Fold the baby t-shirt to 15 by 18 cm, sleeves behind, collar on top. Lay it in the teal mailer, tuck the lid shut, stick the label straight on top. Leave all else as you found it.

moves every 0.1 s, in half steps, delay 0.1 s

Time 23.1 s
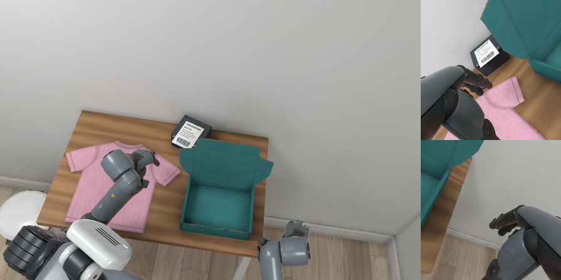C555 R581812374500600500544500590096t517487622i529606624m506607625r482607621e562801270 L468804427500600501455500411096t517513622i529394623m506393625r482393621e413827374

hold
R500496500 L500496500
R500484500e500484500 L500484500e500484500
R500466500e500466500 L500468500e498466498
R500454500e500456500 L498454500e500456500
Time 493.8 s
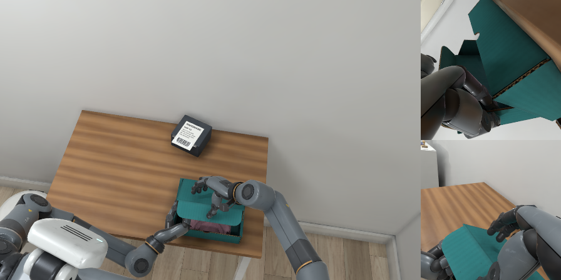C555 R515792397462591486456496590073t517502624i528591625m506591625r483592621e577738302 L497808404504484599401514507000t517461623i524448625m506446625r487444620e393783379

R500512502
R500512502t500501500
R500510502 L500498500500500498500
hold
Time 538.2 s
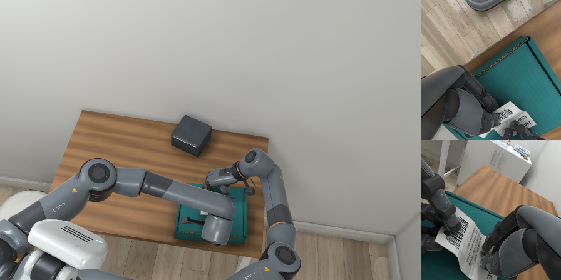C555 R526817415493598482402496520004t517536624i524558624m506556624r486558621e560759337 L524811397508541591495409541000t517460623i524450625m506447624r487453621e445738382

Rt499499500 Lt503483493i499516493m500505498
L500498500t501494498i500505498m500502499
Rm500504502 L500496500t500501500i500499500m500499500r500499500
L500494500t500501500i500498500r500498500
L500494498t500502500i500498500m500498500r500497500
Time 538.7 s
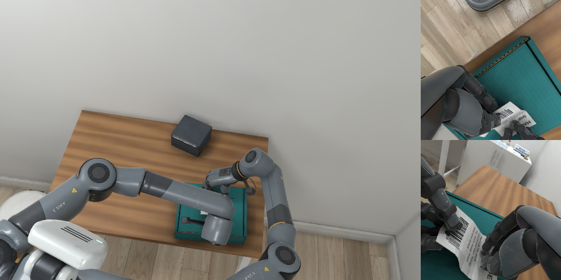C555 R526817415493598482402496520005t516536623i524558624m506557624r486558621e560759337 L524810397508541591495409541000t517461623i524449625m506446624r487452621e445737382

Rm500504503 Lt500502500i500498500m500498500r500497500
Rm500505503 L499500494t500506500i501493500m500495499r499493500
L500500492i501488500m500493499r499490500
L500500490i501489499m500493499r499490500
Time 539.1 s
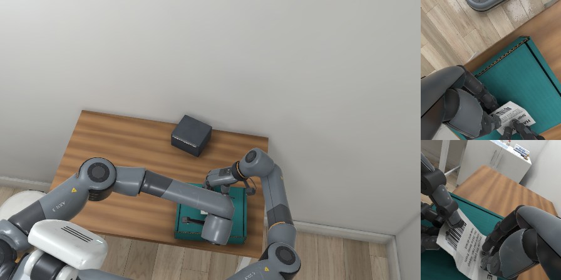C555 R526817415492598482402496520005t516536623i524558624m506557624r486558621e560759337 L524810397508541591495409541008t517465623i524442626m506440625r487447620e445737382

Rt501500500 L499500485i501494498
L499500484t500501500i500501499
Rm500506503 L502500482i500504500m500502499
L501500484m500503499
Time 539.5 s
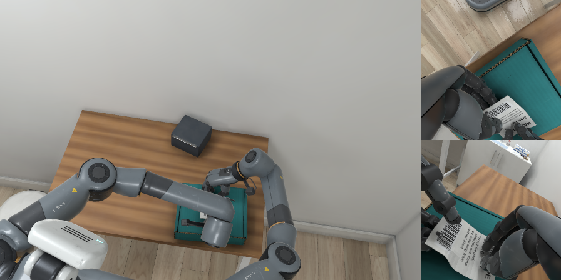C555 R526816415492598482402496520005t517536623i524558624m506557624r486558621e560759337 L523810395507541591495409541017t517468623i525434624m506434625r486439620e445737382

L499500484i500504500m500503499
Rt499500500 L499500484m500503499
R500508498 L500500482i500503500m500503500
Rm500503502 L499500485
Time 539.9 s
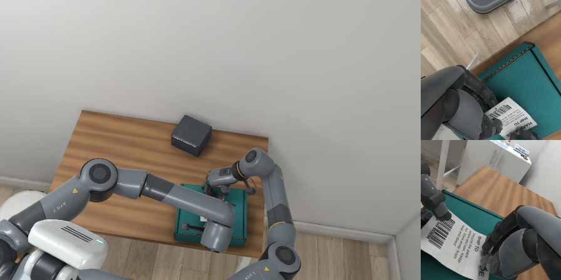C555 R526816415492598483402496521006t517536623i524558624m506559625r486558621e560759337 L523810391508541591495409541014t517468623i525439624m506437624r486438620e446737381

L499500487
L499500485
L499500485i500499500
Rm500503501 L501502488
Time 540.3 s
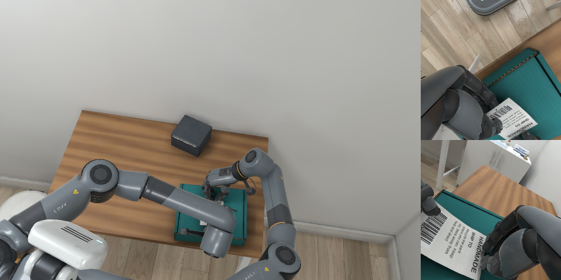C555 R526816415492598483402496521006t517536623i524558624m506558625r486558621e560759337 L523810387508541591495409541013t517468623i525440625m506438624r486438620e447737381

L499502494
Rm500502501
hold
hold
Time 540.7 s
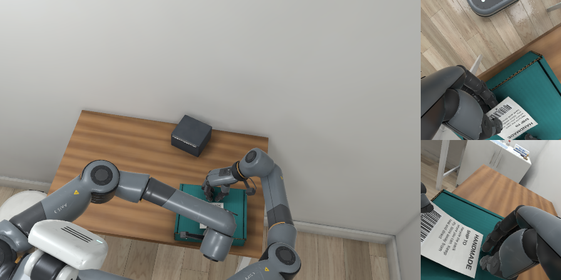C555 R526817415492598483402496521006t517536623i524558624m506559625r486558621e560759337 L523810386508541591495409541013t517468623i525439625m506438624r486438620e447737380

R502500498 Lt500498500m500502500r500502501
R502492500 Lt500495500i500501500m500504500r500504501
R502484502m500501501 Lm500504500r500504500
R500478502m500498499 Lt500496500m500504500r501506500
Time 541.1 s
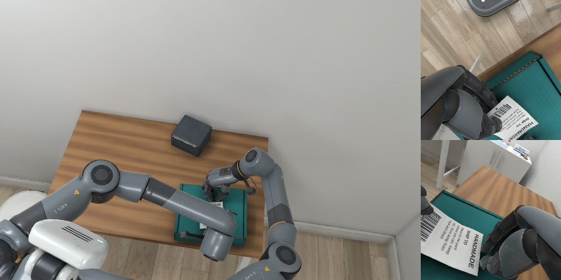C555 R526816415493598482402497521007t517536623i524558624m506560626r486558621e561758337 L523810386508541591495409541009t517465623i525439625m506440624r486441621e447737380

R500478502 Lt500496500m500505500r501506500
R500480502 Lt500496500
R500484502 Lt500496500m500505500r500504500
R500488502 Lt501500500i500501500m500499500r500501500
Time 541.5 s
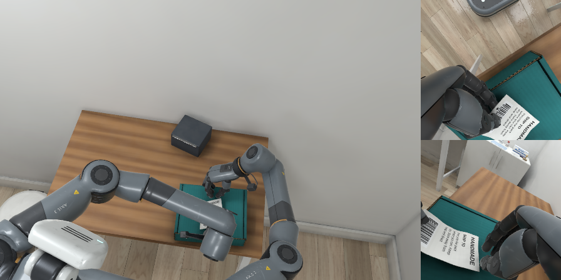C555 R526811415493598482402497521006t517536623i524558624m506558625r486558621e561756338 L523810386508541591495409541002t517461624i525440625m506446624r487447621e447737380

R500492502 Lt501497499i500503499m500500499
R500494500 Lt500498499
Lt500497499i500503499m500501500r500501500
hold
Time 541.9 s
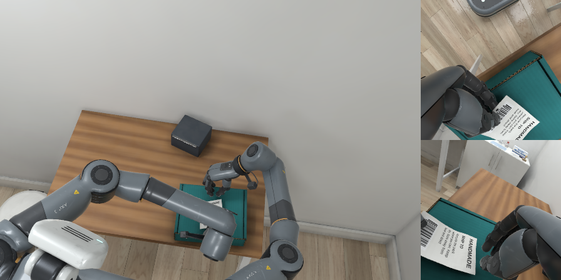C555 R526809416493598482402497521006t517536623i524558624m506558625r486558621e561755338 L523810386508541591495409541000t517459623i525442624m506446624r487448621e447737380

hold
Li500501500
hold
Lm500501499
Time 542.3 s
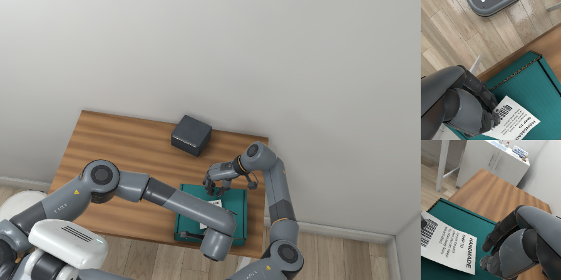C555 R526809416493598482402497521006t517536623i524558624m506558625r486558621e561755338 L523810386508541591495409541000t517459623i524442624m506446624r487449621e447737380

hold
hold
R498500500 L500494500500502502500m500501500
L498490502497504503500
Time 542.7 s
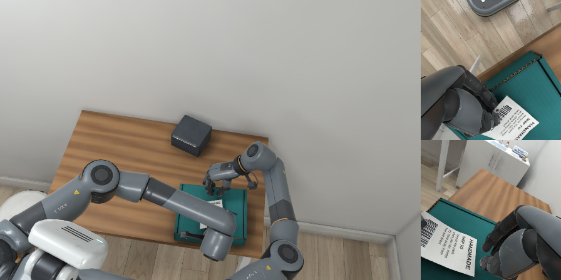C555 R526809416493598482402497521006t517536623i524558624m506558625r486558621e561755338 L523810386508541591496409541000t517459623i524442624m506446624r487449621e447737380

L497488503497506505500
L497488503498506508500
L497488505498508510500
L498490508496508509500
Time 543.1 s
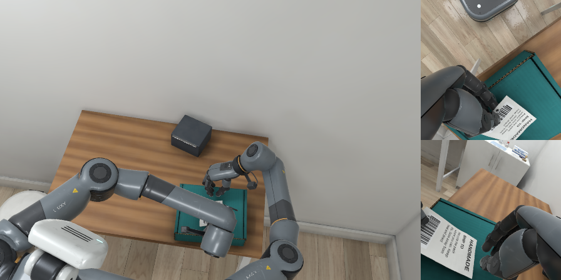C555 R526809416493598482402497521006t517536623i524558624m506558625r486558621e561756338 L523807387510543589504410543000t517459623i524442624m506446624r487449621e446735381

L500494508496506507500
L500496510498506508500t501497499m500502499
L500498510498506508500
L500500510499504506500
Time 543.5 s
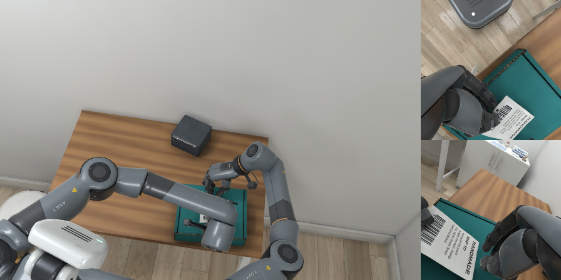C555 R526809416493598482402497521006t517536623i524558624m506558625r486558621e561756338 L523806389512546588510411545000t517459623i524442624m506446624r487449621e446735381

L502500511499504506500
R500500500 L501500513497504505500i500502499
L501502513497504503500
L501502513499504504500
